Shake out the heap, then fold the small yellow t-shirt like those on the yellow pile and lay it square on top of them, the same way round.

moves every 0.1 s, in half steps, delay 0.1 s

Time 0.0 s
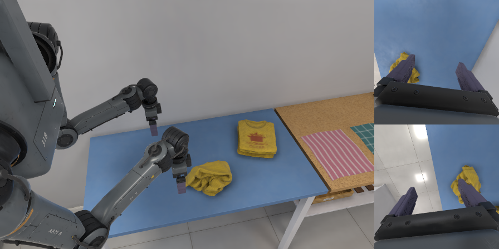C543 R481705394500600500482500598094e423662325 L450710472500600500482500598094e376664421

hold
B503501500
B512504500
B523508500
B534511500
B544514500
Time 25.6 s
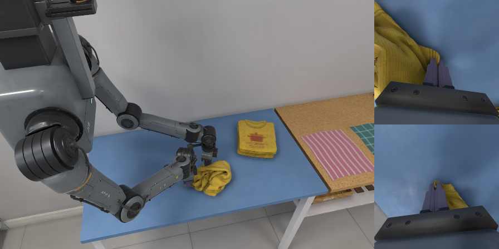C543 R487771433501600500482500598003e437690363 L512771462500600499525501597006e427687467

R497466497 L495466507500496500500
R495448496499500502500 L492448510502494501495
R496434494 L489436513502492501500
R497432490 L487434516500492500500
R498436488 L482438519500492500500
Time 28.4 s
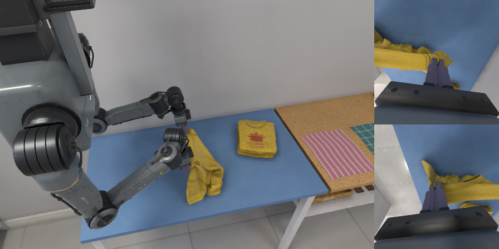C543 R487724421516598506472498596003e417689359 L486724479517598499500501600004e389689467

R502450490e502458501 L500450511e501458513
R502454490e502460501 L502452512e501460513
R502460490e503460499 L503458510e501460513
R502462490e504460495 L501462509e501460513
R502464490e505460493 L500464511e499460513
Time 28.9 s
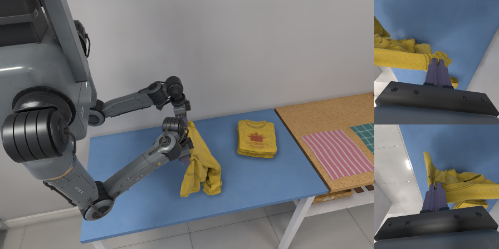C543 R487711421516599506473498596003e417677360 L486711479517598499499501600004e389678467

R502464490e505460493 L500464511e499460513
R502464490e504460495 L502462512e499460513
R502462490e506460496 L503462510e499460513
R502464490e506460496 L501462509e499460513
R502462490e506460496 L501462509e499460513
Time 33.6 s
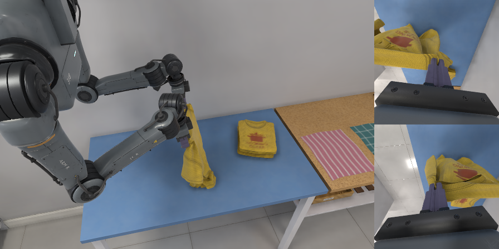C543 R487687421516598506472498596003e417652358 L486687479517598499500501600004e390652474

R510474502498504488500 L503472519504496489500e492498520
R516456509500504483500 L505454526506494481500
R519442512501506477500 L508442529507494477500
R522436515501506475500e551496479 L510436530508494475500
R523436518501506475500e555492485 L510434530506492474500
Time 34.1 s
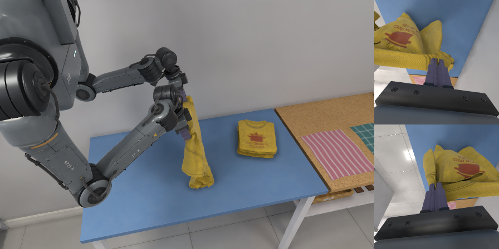C543 R490676425532594509474500597003e426651353 L487676483532595501496500600004e385652476

R521434517501506475500e560488485 L508434529507492473500
R521434517502506473500e563484486 L508434529507492473500
R521434517502506473500e566482492 L508434529506492474500
R523434518501506475500 L508432529506492474500
R523432518503508475500 L508432529506492474500
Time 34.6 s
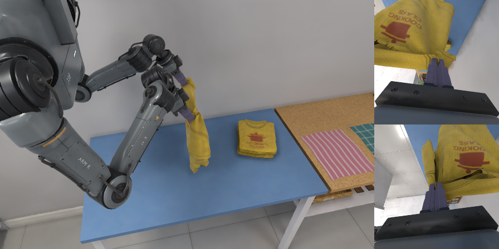C543 R495657432554584511477502597003e443647351 L489657488554584507490499599004e382652472

R522432520504508474500 L508432529506492474500
R522432520504506474500 L508432529507492473500
R520434519503506475500 L506434528506492474500
R516446513502506479500 L503446525506492481500
R513460510502506484500 L505460521504494484500
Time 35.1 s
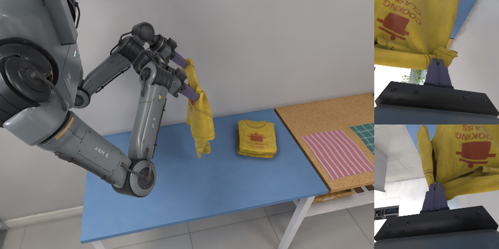C543 R500639439572568513481502598003e459639354 L490638494572568512484499599004e383652463

R510480502 L503482514504496491500
R507494494
L499502513
R504500495
hold
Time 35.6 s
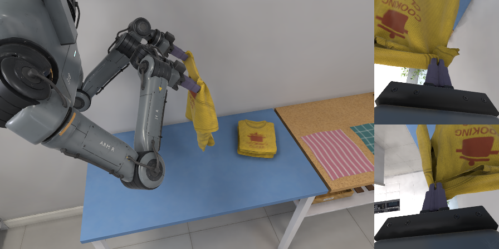C543 R501635440575565513482501598003e461637355 L491634495576564514482499598004e385652457

hold
hold
hold
hold
hold
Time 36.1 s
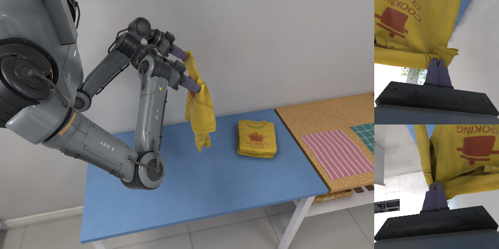C543 R501635440575565513482501598003e461637355 L491634495576564514482499598004e385652458

hold
hold
hold
hold
hold
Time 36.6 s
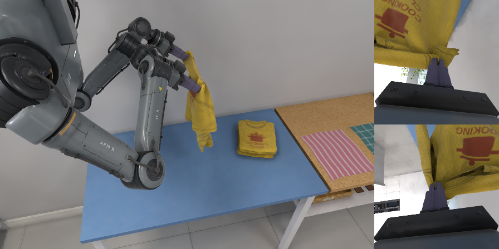C543 R501635440575565513482501598003e461637355 L491634495576564514482499598004e385652458

hold
hold
hold
hold
hold
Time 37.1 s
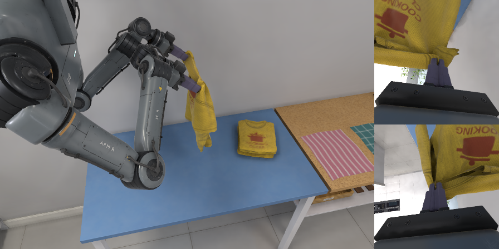C543 R501635440575565513482501598003e461637355 L491634495576564514482499598004e385652458

hold
L502504507
R509500495 L505504509 B498500500
R513500494 L508504507 B496501500
R513502494 L510502506 B495501500
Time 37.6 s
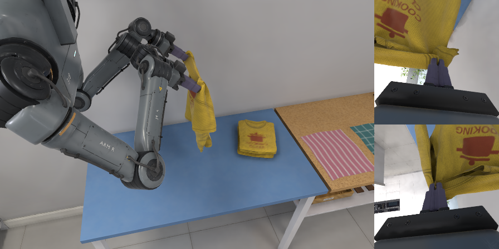C543 R501635440575565513482501598003e460637355 L491634495576564514482499598004e385652458

R517502496 L513502510 B494501500
R522500494 L518502509 B492501500
R524500494 L520502508 B490501500
R526502495 L522504509 B489501500
R528500494 L525502508 B488502500
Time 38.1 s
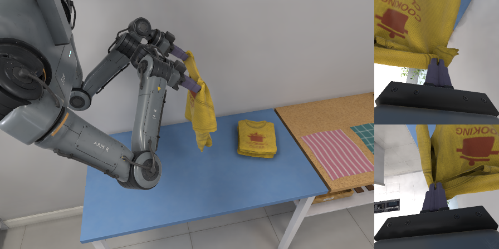C543 R501635441575565513482501598003e458636355 L491634495575564514482499598004e384652461

R531500493 L527502507 B487502500
R532502495 L529502509 B487502500
R535502494 L531502508 B486502500
R536500495 L533502509 B485502500
R536500495 L533504509 B484502501
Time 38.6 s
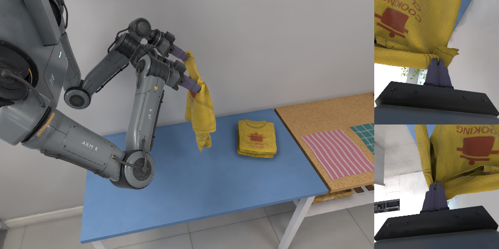C543 R501635441575565513482501598003e453633354 L491634495576564514482499598004e383652464

R537500493 L533502509 B484502501
R538500496 L533502509 B484502500
R538500496 L535502510 B484503500
R537500493 L535502510 B484503500
R536500495 L532500511 B485502500
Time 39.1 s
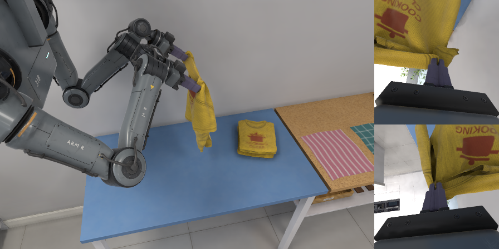C543 R501635441575565513482501598003e448630353 L491634495575564514482499598004e382651464

R535500494 L531502508 B486502500
R535500494 L529502507 B486502500
R533500494 L527500508 B486502500
R531500493 L527502508 B487502500
R528500494 L525502508 B489501500
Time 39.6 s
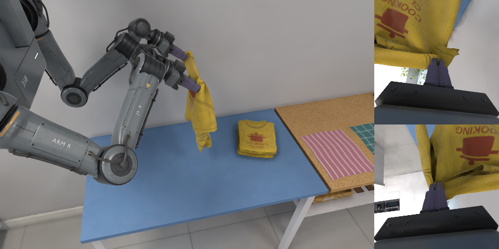C543 R500635441575565513482501598003e443627353 L490634495575564514482499598004e381650463

R526500493 L522502509 B490501500
R523500492 L520500508 B492501500
R520502493 L516500509 B493501500
R517502494 L514500508 B494501500
R514500493 L510502506 B495501500
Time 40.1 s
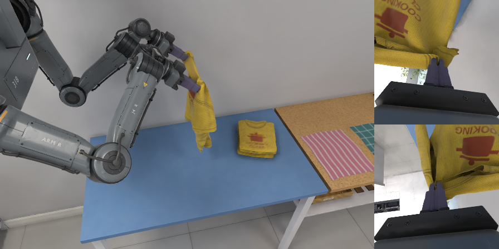C543 R501635441575565513482501598003e441625352 L491634495576564514482499598004e380649463

R511500494
R509500493
hold
L502502507
hold
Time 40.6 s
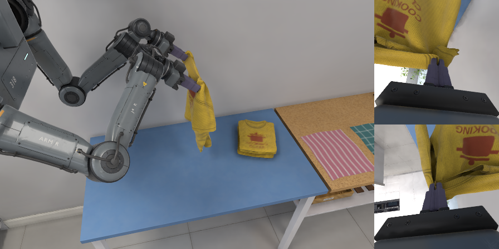C543 R501635441575565513482501598003e441624353 L491634495576564514482499598004e380649463

hold
R500500500500500500500 L500500500500500500500
hold
hold
hold
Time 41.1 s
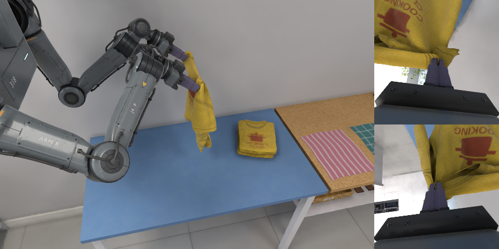C543 R500635442575565514480501598003e440625353 L490634494576564513483500598004e380649462

hold
hold
hold
hold
hold
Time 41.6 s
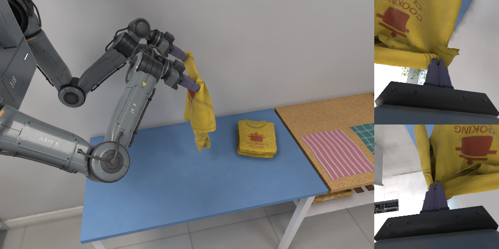C543 R500635442575565514480501598003e440625353 L490634495576564513483500598004e380649462

hold
hold
hold
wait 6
R511488515 L510492519
R526470532503504497500 L524476531501498498500
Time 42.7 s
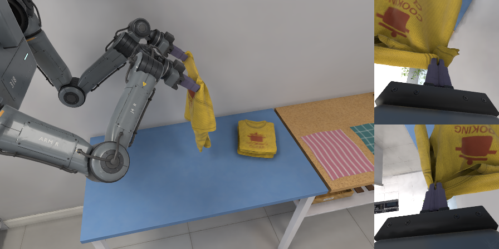C543 R500635442575565514480501598003e441624354 L490634495576564513483500599004e381648461

R565432532505504483500 L565436532501498486500
R593406520505502472500 L594408524506498474500e584462478
R573428505504502480500 L570430513506498481500e552474493
R515490500501500498500 L512490507501498496500e505498504
R436594488496500522500 L438594495496500520500e435532511
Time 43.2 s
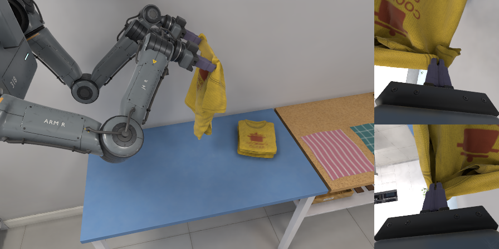C543 R515619449583554516481500598003e451609356 L505619501583554515482500598004e395642458

R385670476493502540500 L384672482495500541500e380552519
R403642479494504532500 L400642486496498533500
R470548488 L465550495
R562434505501502486500 L560436511503500486500
R626348520506502464500 L627346527508500464500
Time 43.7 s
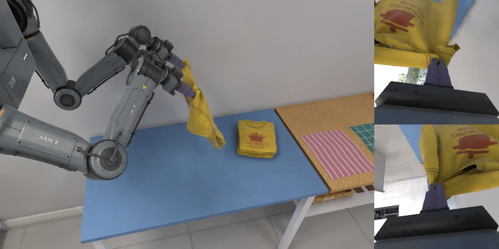C543 R498643446571569514481500598003e442622356 L489643497571569513482501598004e382648458

R627342516507502462500 L626344524508498464500
R565420504 L561420514506498481500
R473536492499502508500 L472534500500500506500
R399632479494502530500 L397634483494500530500
R370666474493502538500 L368668480495498539500
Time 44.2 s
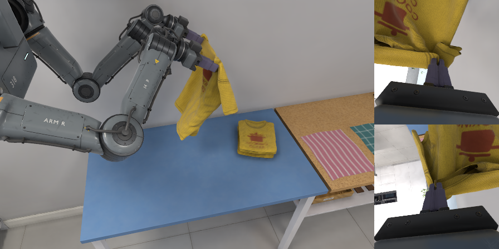C543 R512627448579559515481500598003e445618356 L502626500580559514483501598004e387646458

R418604480495502524500 L416604488499498525500
R504502495499502502500 L502504501501500503500
R592396511503504475500e563426510 L590396517504500478500
R636334520507504460500e596368508 L635332528507498460500e636446489
R607366512506502470500 L605368522506498468500e600452488
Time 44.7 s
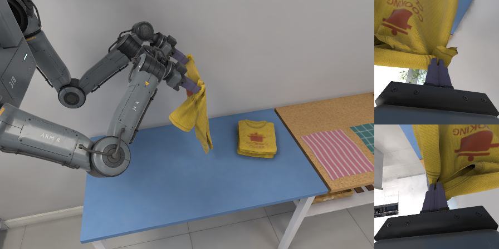C543 R504636447575564515481500598003e444620356 L495636498575565513482500598004e384647459

R532462500 L530462506
R446584489497500514500 L446582496499500514500e443530508
R401656478494502532500 L399658484496500533500e387552509
R417628482496502526500 L415630488498498527500
R470546490 L467548496
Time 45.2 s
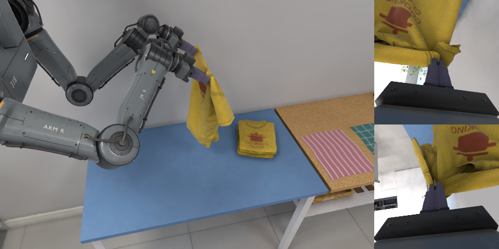C543 R503641447574566515481499598003e443621355 L493640499574565513482500598004e380648458

L504502501499500502500
R503502497 L503502503
hold
hold
hold
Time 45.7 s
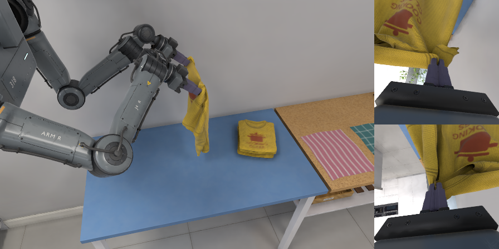C543 R502642446573567515481499598003e443621355 L492642498573567513482501598004e380648457

hold
hold
hold
hold
hold
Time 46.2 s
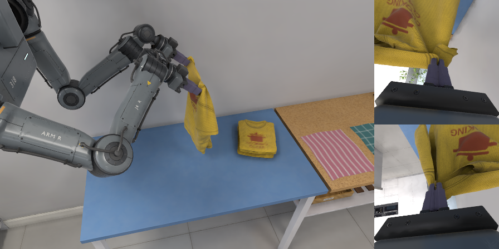C543 R502642446573567515481499598003e443621355 L492642498573567513482501598004e380648457

hold
hold
hold
hold
hold
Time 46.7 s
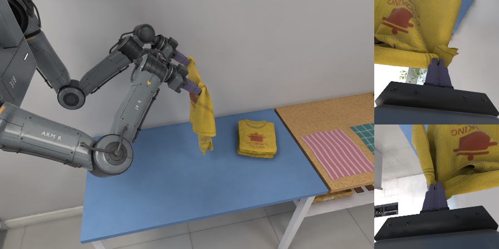C543 R502642446573567515481499598003e443621355 L492642498573567513482501598004e380648457

hold
hold
hold
hold
hold
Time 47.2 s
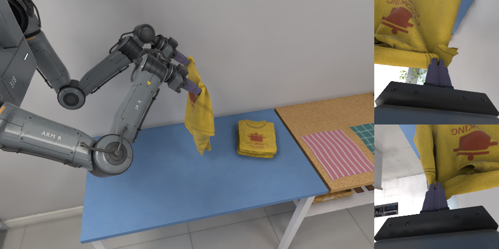C543 R502642446573567515481499598003e443621355 L492642498573567513482501598004e380648457

hold
hold
hold
hold
hold
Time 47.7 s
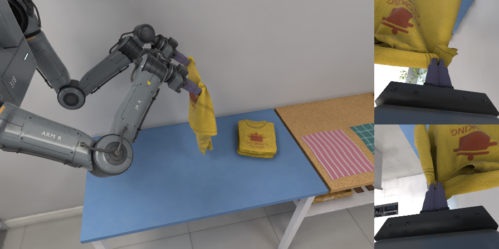C543 R502642446573567515481499598003e443621355 L492642498573567513482501598004e380648457

hold
hold
hold
hold
hold
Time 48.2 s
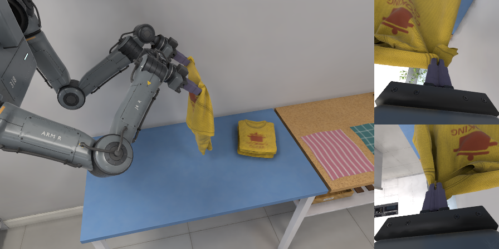C543 R502642446573567515481499598003e443621355 L492642498573567513482501598004e380648457

hold
hold
hold
hold
hold
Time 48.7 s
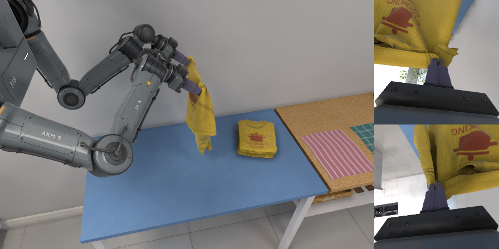C543 R502642446573567515481499598003e443621355 L492642498573567513482501598004e380648457

hold
hold
hold
hold
hold
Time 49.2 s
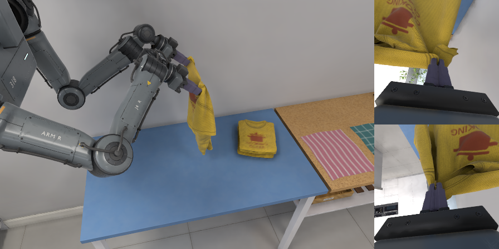C543 R502642446573567515481499598003e443621355 L492642498573567513482501598004e380648457

hold
hold
hold
hold
hold
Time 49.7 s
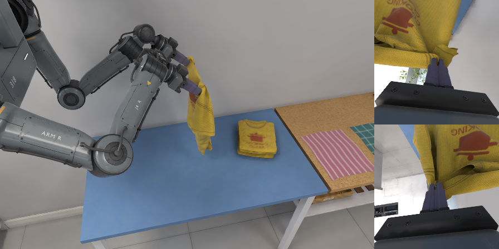C543 R502642446573567515481499598003e443621355 L492642498573567513482501598004e380648457

hold
hold
hold
hold
hold
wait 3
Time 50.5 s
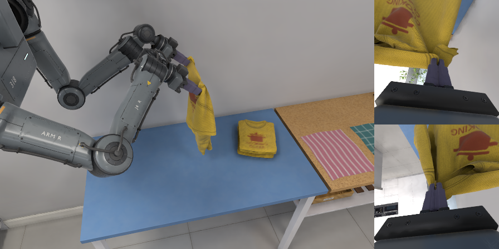C543 R502642446573567515481499598003e443621355 L492642498573567513482501598004e380648457

hold
hold
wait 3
R491502494497502501500 L488504502501498503500
R478506491499502504500 L475508499
R459514490498504506500 L458512496500500504500
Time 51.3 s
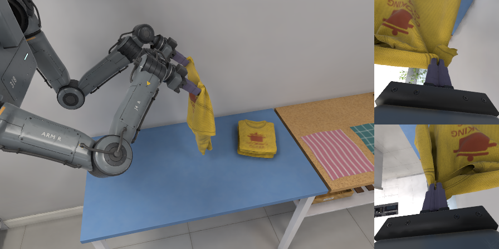C543 R499643446572568515480500598003e441624355 L489643498573567513482500598004e378649458

R449516486498504506500 L447516492499500508500
R443516486497502507500 L442518494501498509500
R443516486497502507500 L440518493501498509500
R443516486497504507500 L441518492501500509500
R443516486497504507500 L443518492499500508500
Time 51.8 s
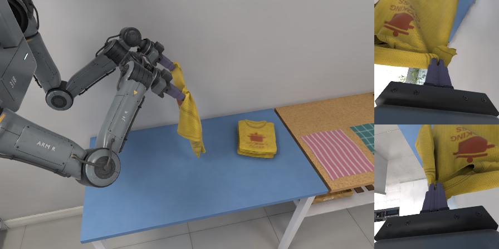C543 R483647443567573513481500598003e430634355 L474647495568572512482500598004e363652461

R442518488497502507500 L441518492499498508500
R443516486497502507500 L441518492499498508500
R442516488497502507500 L442518494501500509500
R443516486497504507500 L441518492501500509500
R442516488498504506500e460522499 L440518493501500509500
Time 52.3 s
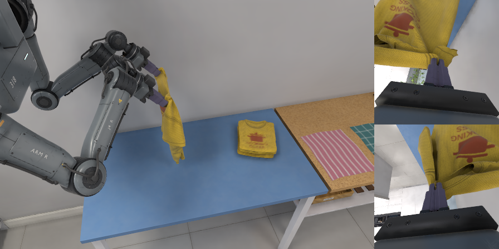C543 R467651440562577511482500598003e419641354 L457651492562577512482500598004e348652464

R441518487497502507500e460522499 L440518493499500508500
R443518486497502507500e461520495 L443518492499498508500
R445516487497502507500 L445516493502498507500
R454512490498502506500 L454514497502500507500
R467510491499502504500 L467512496
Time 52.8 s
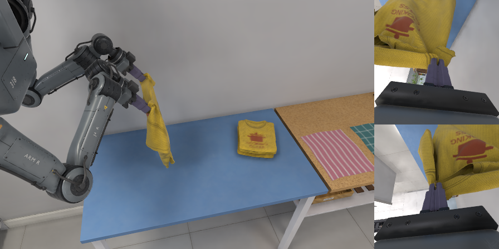C543 R452655437557581510482500598003e409646353 L442655489557581511482499598004e332649465

R485506494 L484508498499498502500
L494504504
hold
hold
hold
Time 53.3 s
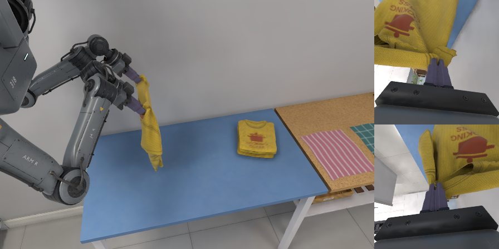C543 R450656437557582510482500598003e408647353 L440656488556582511481500598004e330649464

hold
hold
hold
R501502496 L500504504e499502519
R501510496e499508502 L500510504e499508519
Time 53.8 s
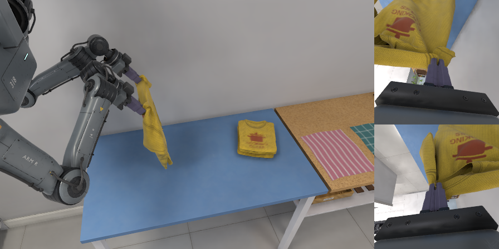C543 R449656437557582510482500598003e408647353 L440656488556582511481500598004e330649465

R503520499e499518502 L501520503e500518511
R503528499e501528503 L501530503e499528508
R501536496e502536501 L502538505e501536509
R501546496e503538497 L502546505e499540502
R501554498e507538494 L501554503e497540490
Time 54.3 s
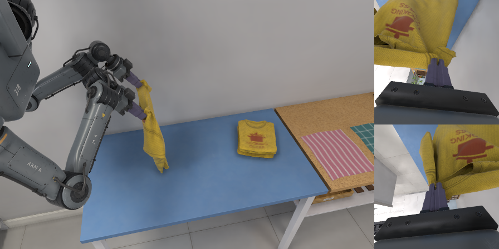C543 R449665437557582510482500598003e408655352 L440664488556582511481500598004e330657464

R503550499e506538496 L501552503e497540492
R503544497e503540499 L500546504e499540504
R503540497e500540500 L500542504e498540510
R501542496e500540500 L501544503e499540508
R501540496e502540501 L500542504e500540511
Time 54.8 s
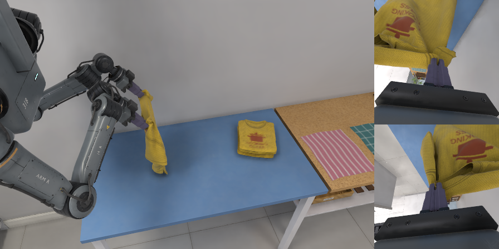C543 R449677437557582510482500598003e409666352 L440677488556582511481500598004e330668462

R503540499e502540501 L500542504e499540508
R503540499e501540503 L500540504e499540513
R501542496e502540501 L500544504e499540508
R501540496e500540500 L501542503e499540508
R503540497e502540501 L501542503e499540508
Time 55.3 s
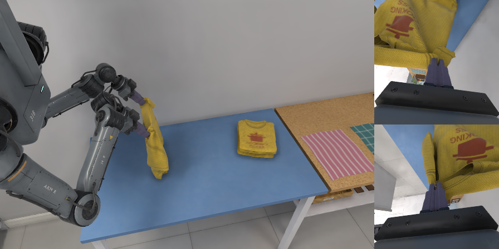C543 R449688437557582510482500598003e409677352 L440688488557582511481500598004e330679462

R503542499e502540501 L500544504e499540508
R501544498e503540499 L500544504e500540506
R501542496e502540501 L501544503e499540508
R503540497e502540501 L500542504e498540510
R503540497e502540501 L500542504e498540510
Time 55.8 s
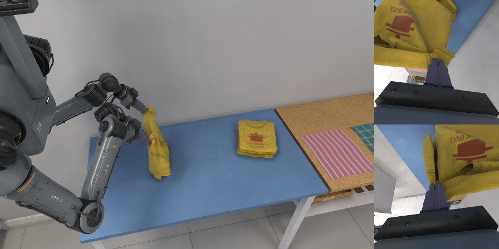C543 R449700437557582510482500598003e409688352 L440699488556582511481500598004e330690462

R503540497e502540501 L501542503e500540511
R501540496e501540503 L501542503e500540511
R501540498e501540503 L500542504e501540509
R503538499e501540503 L500540504e499540513
R503532497e498540506 L501534503e499542523
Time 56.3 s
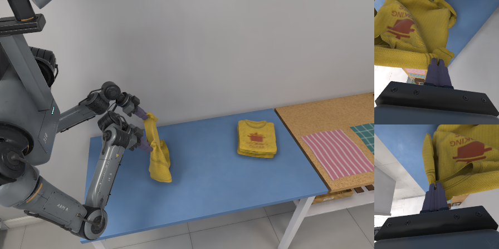C543 R449710437557582510482500598003e409700352 L440710488557582511481500598004e330702463

R503522497e498534506 L500524504e500534526
R501512498e499516504 L500514504e502518516
Re502502501 Le502504507
hold
hold
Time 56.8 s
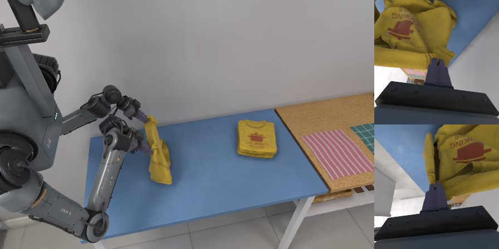C543 R449713437557582510482500598003e408704353 L440713488556582511481500598004e330706465

hold
hold
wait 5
R517506500499502504500 L517506507501500503500
R533512503498502506500 L533512509500500506500
R552518505499502508500 L551518514500498511500
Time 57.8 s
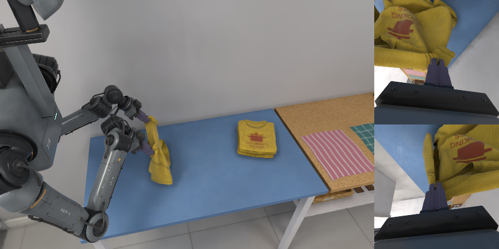C543 R453714437555583510482501598003e408704354 L443714489555583510482500598004e334708467

R560522507497502512500 L561522515500498511500
R562526507497502512500 L562526516499500513500
R562530505497502512500 L561532514499500513500
R561532505497502512500 L559534513499500513500
R556534505497502512500 L555534513499500513500
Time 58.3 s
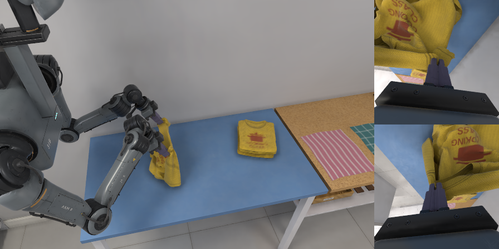C543 R469721440545589508482500598003e410702361 L459721492545589509482500598004e354710473

R552536504497502512500 L551536514499500513500
R550536505497502512500 L549538513499500513500
R546538503497502512500 L545540511499498513500
R544540503497502512500 L541540512499498513500
R540542503496502509500 L539542511500500511500
